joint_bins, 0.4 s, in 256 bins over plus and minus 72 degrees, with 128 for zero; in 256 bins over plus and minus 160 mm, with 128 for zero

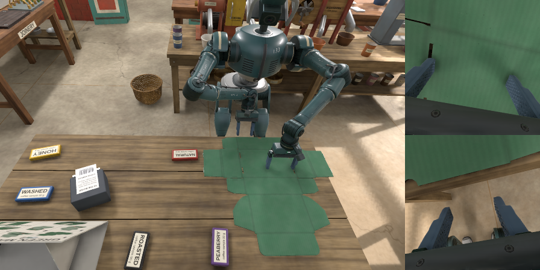R joints 84 24 -112 131 46 -86 115, 341 -61 -18, 43 -1 -90, -1 -100 0, 62. L joints 103 9 -126 70 -73 58 -125, 574 60 16, 17 0 -99, 0 -100 0, 106. Torso joints 313. Base. Camera 1143 -340 828, -68 5 -73, 2 100 5

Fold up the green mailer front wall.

128 128 128 128 128 128 128 144 127 129 130 130 132 134 126 246 128 128 128 128
